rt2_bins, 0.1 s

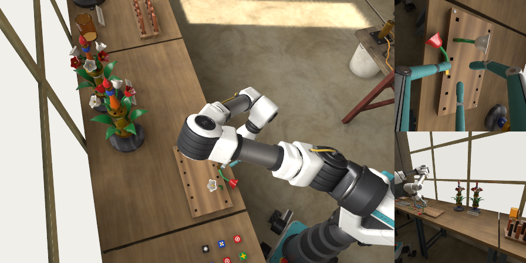R 54 -503 129, 48 -15 -86, 47 -79 40, 41, tips 0 -27 200, 23 13 199, -24 13 199. Base. Camera 535 -295 1289, -40 -29 -87, -60 80 1

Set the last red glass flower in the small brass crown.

0 124 140 118 129 126 127 195 128 128 128 128 128 128 128 128 128 128 128 128
